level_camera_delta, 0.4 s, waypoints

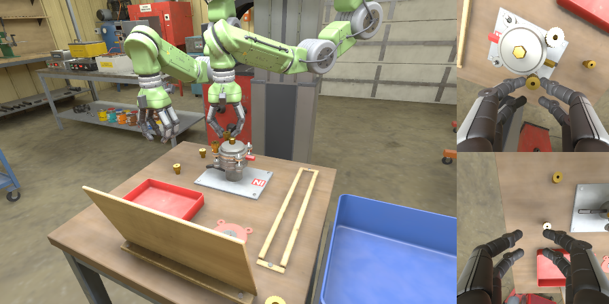R -220 305 698, 0 100 0, 89 0 -45, 32, tips 18 -24 146, 18 24 147, -18 24 146, -18 -24 146. L -20 302 701, 0 100 -1, -100 0 8, 19, tips 18 17 147, 18 -18 146, -18 -18 146, -18 18 146. Base. Camera 1251, -3 47 88, 100 5 0

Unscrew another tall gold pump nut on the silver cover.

R500500500500500500501t500500500i500501500m500500500r500500500 L494500499501460500481t500469483i500542474m500541475r500459475 B500500500
